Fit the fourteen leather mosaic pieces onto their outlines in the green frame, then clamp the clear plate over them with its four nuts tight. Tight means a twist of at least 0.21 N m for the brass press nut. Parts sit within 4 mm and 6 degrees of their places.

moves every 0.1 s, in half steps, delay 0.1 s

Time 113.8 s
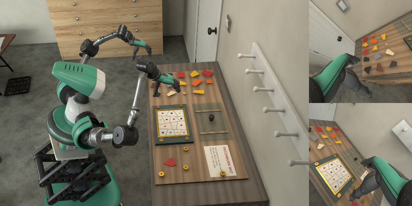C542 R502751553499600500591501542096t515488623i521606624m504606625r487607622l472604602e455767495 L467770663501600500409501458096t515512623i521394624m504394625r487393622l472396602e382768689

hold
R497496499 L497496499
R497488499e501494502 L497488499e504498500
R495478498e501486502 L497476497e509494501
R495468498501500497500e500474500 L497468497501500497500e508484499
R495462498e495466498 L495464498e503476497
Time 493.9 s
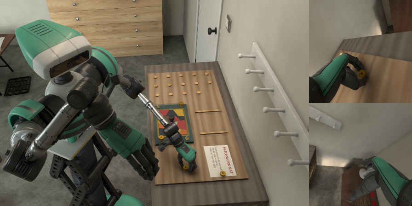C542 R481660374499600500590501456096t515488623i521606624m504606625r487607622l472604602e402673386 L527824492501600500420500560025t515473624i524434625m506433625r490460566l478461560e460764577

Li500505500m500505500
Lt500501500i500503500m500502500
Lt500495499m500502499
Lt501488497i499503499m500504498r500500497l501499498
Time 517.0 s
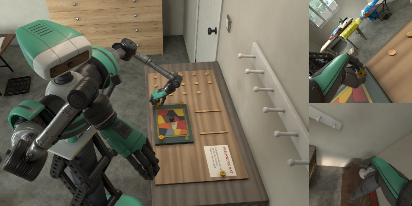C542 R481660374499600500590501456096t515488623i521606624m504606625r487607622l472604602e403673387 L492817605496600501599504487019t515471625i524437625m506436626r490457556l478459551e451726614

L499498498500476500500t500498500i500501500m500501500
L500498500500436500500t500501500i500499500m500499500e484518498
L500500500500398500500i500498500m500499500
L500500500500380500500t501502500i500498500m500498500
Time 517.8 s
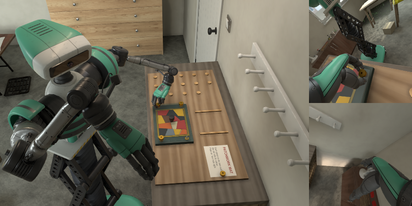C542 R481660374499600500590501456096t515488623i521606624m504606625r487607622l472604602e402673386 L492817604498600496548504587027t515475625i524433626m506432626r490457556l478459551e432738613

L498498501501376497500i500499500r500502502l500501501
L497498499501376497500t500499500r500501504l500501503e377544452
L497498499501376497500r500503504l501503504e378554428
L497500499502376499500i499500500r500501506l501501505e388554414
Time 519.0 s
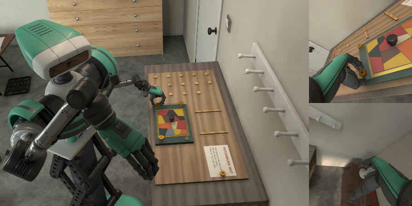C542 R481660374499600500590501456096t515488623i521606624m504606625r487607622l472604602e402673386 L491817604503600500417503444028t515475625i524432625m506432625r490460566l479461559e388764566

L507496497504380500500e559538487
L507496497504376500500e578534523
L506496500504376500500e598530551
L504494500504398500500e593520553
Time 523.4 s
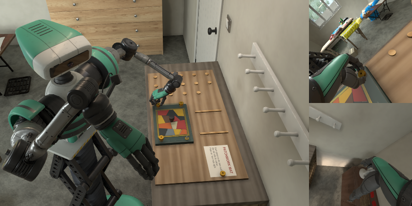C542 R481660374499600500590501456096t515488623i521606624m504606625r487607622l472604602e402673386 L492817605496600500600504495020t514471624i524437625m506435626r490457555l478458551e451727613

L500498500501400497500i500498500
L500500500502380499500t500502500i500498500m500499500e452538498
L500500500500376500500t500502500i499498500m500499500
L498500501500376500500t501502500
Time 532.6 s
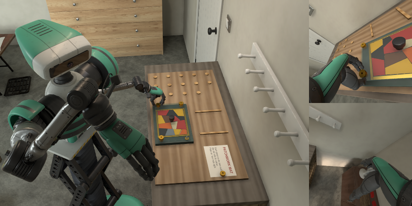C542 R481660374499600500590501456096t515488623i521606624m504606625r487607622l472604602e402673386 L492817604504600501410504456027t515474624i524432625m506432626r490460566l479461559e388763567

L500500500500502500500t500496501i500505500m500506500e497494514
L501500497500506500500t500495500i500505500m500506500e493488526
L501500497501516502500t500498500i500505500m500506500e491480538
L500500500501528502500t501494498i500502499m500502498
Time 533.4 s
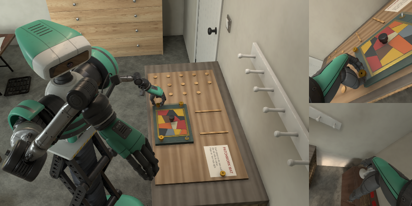C542 R480660374499600500590501456096t515488623i521606624m504606625r487607622l472604602e402673386 L492817604503600500400503507020t516471624i524436625m506436625r490460563l479460557e387745593

L501500504498594501500t500487497r500500497e550486549
L501500504497600499500i499506498r500500497l501499498e562548505
L503500501497614499500t498488497r500500497l500500498e583554508
L503500501497624499500
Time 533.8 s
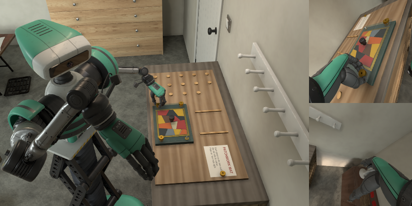C542 R480660373499600500590501456096t515488623i521606624m504606625r487607622l472604602e402673386 L492817604503600498429503571020t516471624i524436625m507436625r490460560l479460554e400748600

L503500501498628501500r500499497l500500498
L503500501498628501500
L503498501499628503500
L504498500499628503500t499487496r499499499l500499499e619456532
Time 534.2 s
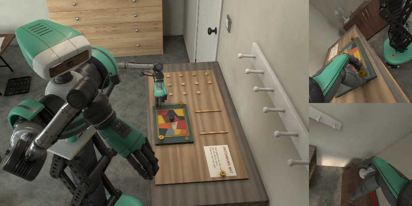C542 R481660374499600500590501456096t515488623i521606624m504606625r487607622l472604602e402673386 L492817604499600496522504597020t516471625i524436625m507436625r490459557l479460552e423744609

L504498500499628503500
L503498501499628503500
L503498501498626501500t498487497r500498499l500499499e580458507
L502498499498626501500
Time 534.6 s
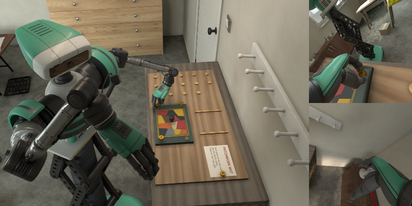C542 R481660374499600500590501456096t515488623i521606624m504606625r487607622l472604602e402673386 L493817604497600498590504543019t516470624i523434625m506437625r490458556l478458551e443735612

L501498502501628502500e559438508
L498498505501602502500t498489497i499510498e546442507
L498498505501554502500
hold
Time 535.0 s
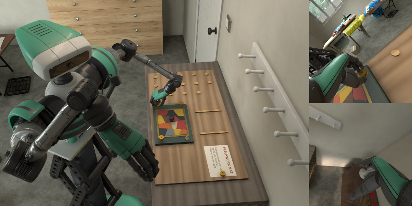C542 R481660373499600500590501456096t515488623i521606624m504606625r487607622l472604602e402673386 L492817603496600500599504488019t518471625i524435626m506439625r490457556l478458551e452726613

L500502504500494500500t494488496m501504498
hold
hold
hold
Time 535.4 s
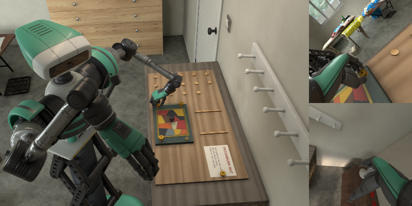C542 R480660374499600500590501456096t515488623i521606624m504606625r487607622l472604602e402673386 L492817603496600500600504492019t517471624i524435626m506439625r490457556l478458551e451726613

hold
L500500506500492500500t496492498i500505499m500502500
L502498510500478500500t499499500i500501500m500501500
L501500508502448499500t501501500i500499500m500501499
L501500504502418499500t503501500i500497500m500501499
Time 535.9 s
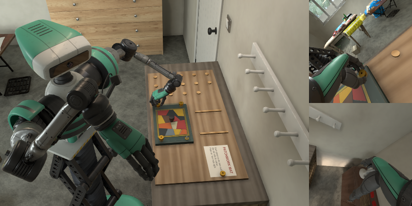C542 R481660374499600500590501456096t515488623i521606624m504606625r487607622l472604602e402673386 L492817605496600499599504510022t516472625i524436626m506435626r490457556l478458551e450728613

L501500502501402497500t502502500i500496500m500501499
R500500500 L500500500501398497500t501503500i500496500m500501499
L500500500502398499500t500502500e442528500
L498500501500398500500m500501499
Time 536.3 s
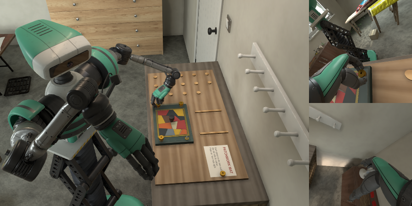C542 R481660374499600500590501456096t515488623i521606624m504606625r487607622l472604602e402673386 L492817605498600498575504566027t518475625i524432626m506434626r490457556l478458551e440735613

L500500500500400500500m500501499
L498500501500406500500
L498500501500440500500
Le478500500
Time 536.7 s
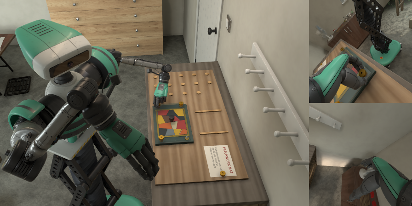C542 R481660374499600500590501456096t515488623i521606624m504606625r487607622l472604602e402673386 L492817605499600496516504599028t517475625i524431626m506434625r490457556l478458551e426740611

L502500499502498499500
hold
L500498500500500500500
Lm499502500
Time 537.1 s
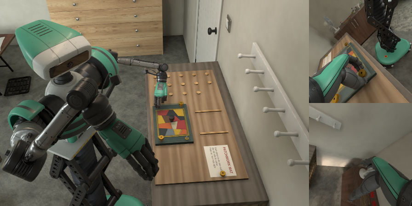C542 R481660374499600500590501456096t515488623i521606624m504606625r487607622l472604602e402673386 L492817605499600496513504599028t517475625i524431626m506434625r490457556l478458551e425739612

Lt498497500i500504500m500499501r500503510l501503509
L499500498t498494500i500506500
L500500496i500506500m501499500
Lt499495500i500507500r500500503
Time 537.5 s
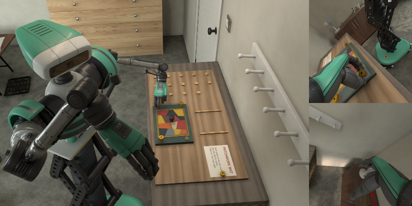C542 R480660374499600500590501456096t515488623i521606624m504606625r487607622l472604602e402673386 L492817604499600496513504599023t516472625i524436626m506433626r490460565l479461559e425739612

Lt500492498i499504499m500504499r500500501
Lt501477492i498510496m499511496r500500498l500499498
L500500500499502498500t503465484i497516493m499516493r500500497l501500497
L501500497499506498500t504463482i497518492m499516493r500500497l501500497
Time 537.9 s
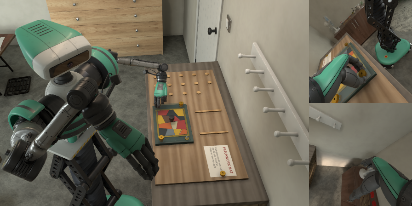C542 R481660374499600500590501456096t515488623i521606624m504606625r487607622l472604602e402673386 L492817604499600496513504599019t516470625i524437626m506436624r490460565l479461558e425740612

L501498497500512500500t503463483i497519493m500516493r500500497l501500497
L501498497500522500500r500500497
L503498497500532500500r500500497l500500498
L501498497500536500500r500500497l500500498
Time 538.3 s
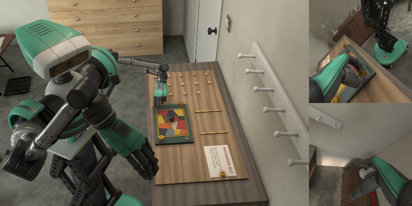C542 R481660374499600500590501456096t515488623i521606624m504606625r487607622l472604602e402673386 L492817604499600496527504596017t520469624i524437625m506437624r490460560l479461555e429739612

L500498500498536501500
L500498500498536501500t496464483i496520492m499514494r500499498l500499498
L498498501500536500500
L498498501500528500500
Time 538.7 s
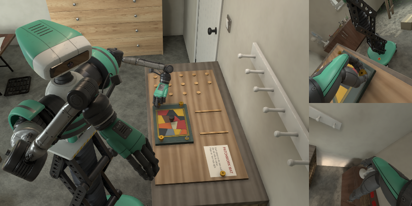C542 R481660374499600500590501456096t515488623i521606624m504606625r487607622l472604602e402673386 L492817604498600496550504587016t524468624i523436626m505439624r490459558l479460552e435737613

L500498500500518500500t492465483m501512494r500499499l500499499
L500498500500514500500
L498498501500514500500t489465483i498522491r499499499l500499499
L498498501500514500500
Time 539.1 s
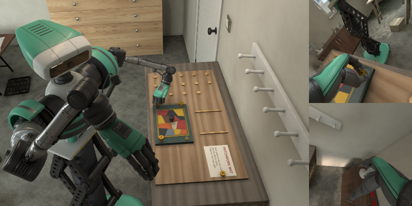C542 R481660374499600500590501456096t515488623i521606624m504606625r487607622l472604602e402673386 L492817604498600496558504581016t524468624i522436626m505439624r490459557l478459552e437737613

L498498501500512500500
Lt487465483r500499499
hold
hold
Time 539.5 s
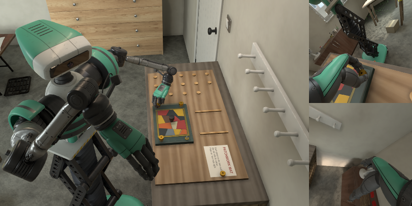C542 R481660374499600500590501456096t515488623i521606624m504606625r487607622l472604602e402673386 L492817604498600496562504578016t523468624i522436626m505439624r490458556l478458551e438736613

Lt493482494i500511497m501507498
Lt501500500i500501500m500501500
Lt500501500i500499500m500499500
Lt500501500i499499500
Lt499501499i499498499m500498499
